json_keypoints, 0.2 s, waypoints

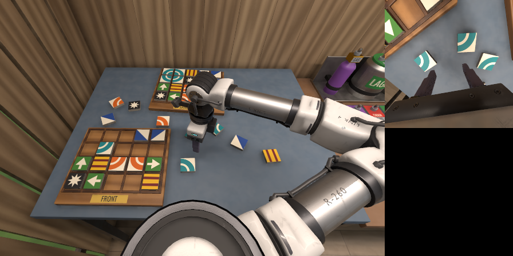R 601 -24 74, 1 0 -100, 94 -33 1, 64. Base. Head 0 52. Camera 245 0 594, 62 0 -79, 0 -100 0
{"arm": {"points": [599.5, -23.9, 193.6, 561.0, -10.3, 73.1, 640.3, -38.4, 74.0]}, "base": [0.0, 0.0, 0.000], "head": [0.001, 0.907]}

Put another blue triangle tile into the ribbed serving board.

{"arm": {"points": [612.6, -77.8, 190.6, 575.0, -61.8, 70.1, 652.5, -94.8, 71.0]}, "base": [0.2, 0.0, 0.000]}
